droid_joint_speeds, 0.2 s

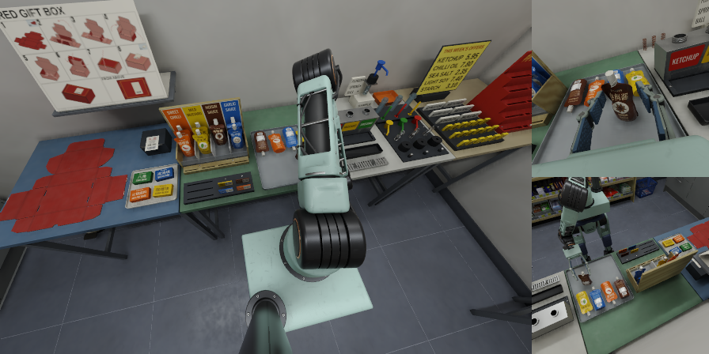R joints 10 69 -30 136 -30 -100 -166, 472 -178 107, 92 2 -38, 3 -100 0, 68. Torso joints 438. Base. Camera -15 121 758, 49 -10 -87, -20 -98 0

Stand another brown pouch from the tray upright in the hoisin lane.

[0.01, 0.07, 0.04, -0.04, 0.05, -0.02, -0.02, 0.50, 0.000, 0.000, 0.000, 0.00]
